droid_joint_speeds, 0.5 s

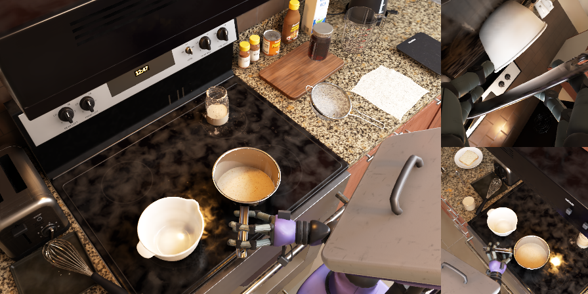R joints -100 -40 -18 140 -106 46 52, 312 296 1019, 74 67 -8, -47 60 65, 71, tips 19 -32 147, 18 55 147, -18 31 147, -18 -52 147. Torso joints 212. Camera -52 638 1975, 48 -39 -78, -64 -77 -1

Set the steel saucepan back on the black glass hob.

[0.07, -0.22, 0.34, -0.07, 0.73, 0.16, -0.58, 0.13, 0.000, -0.034, -0.001, 0.000, 0.044, -0.003, 0.000, 0.033, -0.001, 0.000, -0.033, -0.002, 0.000]
